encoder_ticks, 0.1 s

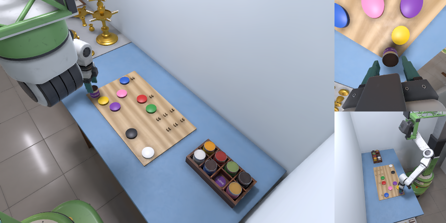R joints -102 82 126 79 -89 -53 64, 539 429 80, 0 0 -100, -69 -72 0, 64. Torso joints 554. Base. Camera 279 -462 935, 42 47 -78, 77 -64 3
889,2984,3485,2943,1039,1442,2775,64,554,0,0,2048

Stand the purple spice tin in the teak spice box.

896,2958,3489,2916,1049,1451,2782,40,554,0,0,2048
